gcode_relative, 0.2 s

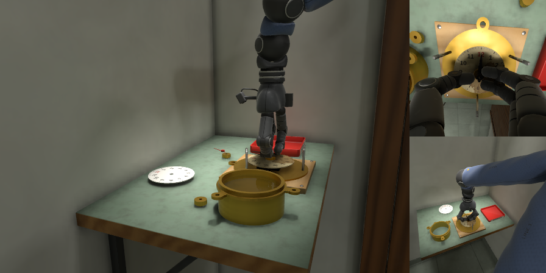R 680 -13 52, 0 0 -100, 72 -70 0, 12, tips 0 -18 158, 15 16 160, -15 16 160. Base. Camera 41 374 279, 92 -31 -23, -33 -94 -3

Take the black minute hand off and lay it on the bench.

G91 G1 X0.0 Y0.0 Z0.0 A0.0 B0.0 C0.0 S2.4
M100 (thumb) 0.0 5.5 -0.5
M100 (index) 0.0 -5.9 -0.1
M100 (middle) 0.0 -5.9 -0.1
